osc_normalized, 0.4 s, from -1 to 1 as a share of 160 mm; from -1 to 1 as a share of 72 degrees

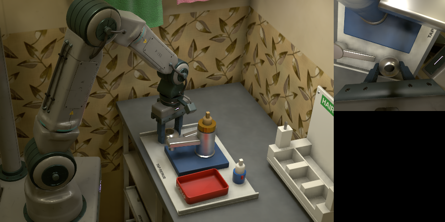R 375 233 863, -1 0 -100, -78 -62 1, 54. Camera 268 -1086 1853, 6 82 -56, 100 -5 3

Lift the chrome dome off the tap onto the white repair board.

[0.000, 0.002, -0.001, 0.000, 0.000, 0.000, -0.30]
